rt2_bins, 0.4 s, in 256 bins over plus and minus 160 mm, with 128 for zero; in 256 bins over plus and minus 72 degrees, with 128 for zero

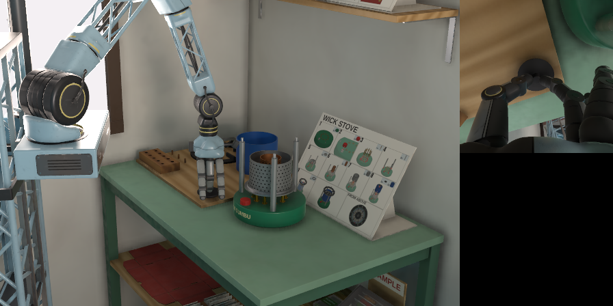R 478 334 849, 0 -4 -100, 5 -100 4, 11, tips 0 -19 175, 30 114 166, 0 16 177, -30 114 165. Base. Camera 386 -1726 1717, 7 94 -34, 100 -8 1

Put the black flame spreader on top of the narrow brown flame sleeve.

0 129 127 176 128 128 128 255 128 128 128 128 124 131 128 128 128 128 120 133 128 128 128
